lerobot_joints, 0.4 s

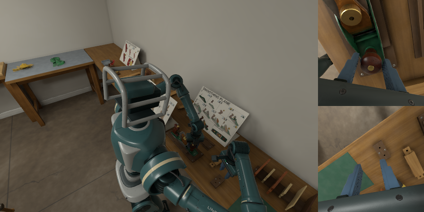R joints 89 66 -82 123 -85 96 68, 370 -265 1069, -1 1 -100, 20 98 1, 35. L joints 108 4 -132 100 -75 48 150, 396 12 920, 0 0 -100, 92 -39 0, 46. Torso joints 467. Base. Camera -92 -459 1826, 33 69 -65, 90 -43 0
{"right_j1.pos": 88.9, "right_j2.pos": 66.4, "right_j3.pos": -81.6, "right_j4.pos": 122.9, "right_j5.pos": -85.4, "right_j6.pos": 96.4, "right_j7.pos": 68.4, "right_grip.pos": 32, "left_j1.pos": 107.7, "left_j2.pos": 4.1, "left_j3.pos": -132.0, "left_j4.pos": 99.7, "left_j5.pos": -74.9, "left_j6.pos": 48.4, "left_j7.pos": 150.3, "left_grip.pos": 42, "t1.pos": 466.9, "forward.pos": 0.0, "left.pos": 0.0, "turn_left.pos": 0.0}

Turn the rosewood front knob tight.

{"right_j1.pos": 88.9, "right_j2.pos": 66.4, "right_j3.pos": -81.6, "right_j4.pos": 122.9, "right_j5.pos": -85.5, "right_j6.pos": 96.4, "right_j7.pos": 68.4, "right_grip.pos": 32, "left_j1.pos": 107.7, "left_j2.pos": 4.0, "left_j3.pos": -132.0, "left_j4.pos": 99.6, "left_j5.pos": -74.9, "left_j6.pos": 48.6, "left_j7.pos": 150.0, "left_grip.pos": 34, "t1.pos": 466.9, "forward.pos": 0.1, "left.pos": 0.1, "turn_left.pos": 0.0}
